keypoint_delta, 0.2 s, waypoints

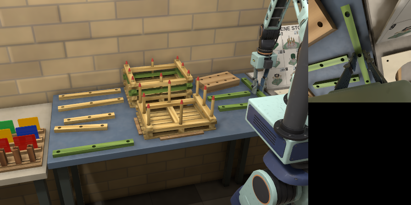R 487 701 1300, 0 100 1, 97 0 23, 23. Base. Camera 726, 0 51 86, 100 1 0

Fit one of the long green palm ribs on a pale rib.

R498474499523500504478500494
